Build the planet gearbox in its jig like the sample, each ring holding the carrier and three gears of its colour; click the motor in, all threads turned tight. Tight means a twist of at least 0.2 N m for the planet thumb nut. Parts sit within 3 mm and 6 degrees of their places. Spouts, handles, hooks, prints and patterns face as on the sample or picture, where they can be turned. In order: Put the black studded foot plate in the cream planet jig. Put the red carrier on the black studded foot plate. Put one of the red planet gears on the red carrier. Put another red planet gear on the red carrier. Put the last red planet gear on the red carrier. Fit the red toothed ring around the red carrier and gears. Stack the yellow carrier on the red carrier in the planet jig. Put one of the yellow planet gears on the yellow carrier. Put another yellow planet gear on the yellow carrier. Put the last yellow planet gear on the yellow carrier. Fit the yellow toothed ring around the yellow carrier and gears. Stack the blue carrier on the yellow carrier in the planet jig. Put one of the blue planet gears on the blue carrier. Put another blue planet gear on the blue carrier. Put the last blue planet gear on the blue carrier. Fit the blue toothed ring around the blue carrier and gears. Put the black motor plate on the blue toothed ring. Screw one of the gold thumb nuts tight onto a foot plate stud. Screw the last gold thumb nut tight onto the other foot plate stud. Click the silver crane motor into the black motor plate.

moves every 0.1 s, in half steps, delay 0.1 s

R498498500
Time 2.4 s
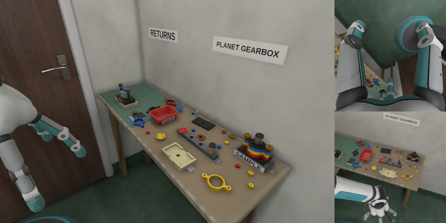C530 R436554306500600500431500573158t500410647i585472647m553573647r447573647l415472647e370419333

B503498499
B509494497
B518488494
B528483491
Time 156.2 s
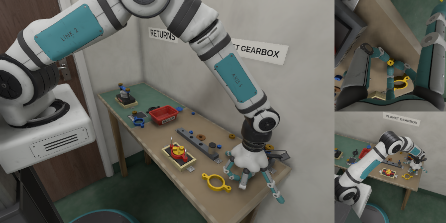C530 R560623353500600500411499455017t500484632i609465633m510513633r490514633l389464631e489487355

R498498499t500505500m497496500r503496500
Rt500499500m500500499r503496500
Rt500502498i504499497m499498498r501498498l499500499
Rt500505496i501500499m497496496r502497496l502501501
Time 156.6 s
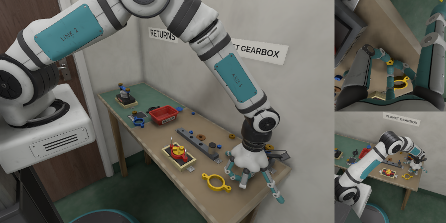C530 R560623353500600500411500455012t500485633i608465633m508511633r492511634l389464631e489487355

Rt500507495i497501502m496495496r502497496l505502504
Rt500505496i494502505m497496497l506502505
Rt500504497i494502505r502497498l506502505
R498490499t500505497i494502505r502497497l505501504
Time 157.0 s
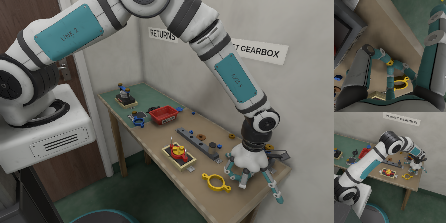C530 R560623353500600500411500454011t500487632i606466635m508511632r492511632l394466635e489487355

R498480499i494502504m497495497r503496497l505501504
R491458501t500506496i494502504m497495496l504501503
R483434507
R463418517500502500500i495502503
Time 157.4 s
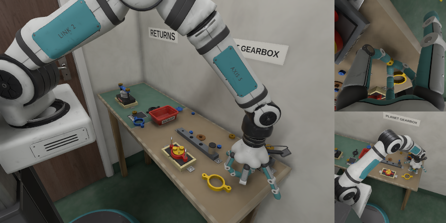C530 R559617353500600500411500455011t500487632i599468640m507511632r492511632l399467639e487484355

R441418527500504500500
R419434537500504500500
R402454542500504500500i496501502
R392476547500504500500
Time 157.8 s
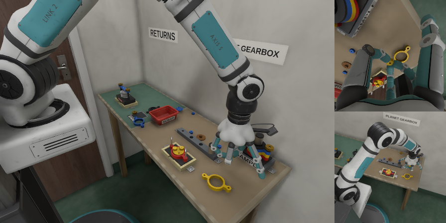C530 R545602360500600500410500457011t500487632i595469643m507511632r492511632l400467640e475468358

R392490549500506500500
R392498549i497501501
R395500546501504503500
R407502539501504503500
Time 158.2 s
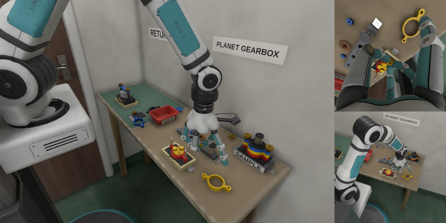C530 R522600370501600499409501460011t500487632i591470644m507511632r492511632l400467640e462457362

R424508532502504501500
R449524521500504500500
R469538511
R486538504
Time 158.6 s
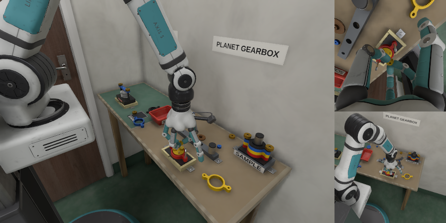C530 R508603377501600499407500463011t500487632i590471645m507511632r492511632l400467640e456453366

R496526501
R499512497
R499502497
hold
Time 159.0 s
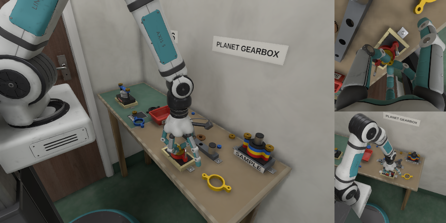C530 R507608377500600500407500463011t500487632i590471645m507511632r492511632l400467640e460456367

hold
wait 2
Rt500506495i499500500m498494496
hold
hold
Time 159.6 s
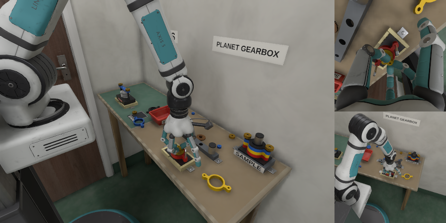C530 R507608377500600500407500463011t500487632i589471645m508511632r492511632l400467640e460456367

hold
hold
R499500497
hold
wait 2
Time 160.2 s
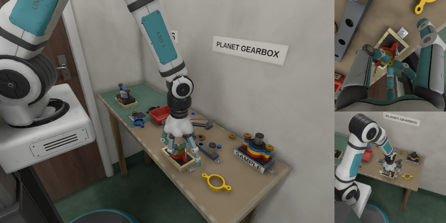C530 R507609377500600500407500463011t500487632i589471645m508510632r492511632l400467640e460456367

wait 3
R499500497
R499506497502502501500
R501510498
R501510498500502500500
R500508500
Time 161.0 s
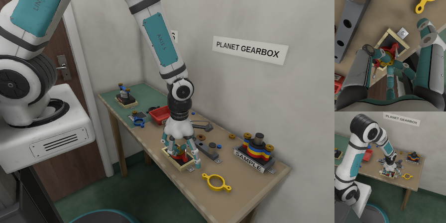C530 R508610377500600500407500464011t500487632i589471645m508510632r492511632l400467640e461457367

R498508499
R498508499
R499508497m497495497
R499508497
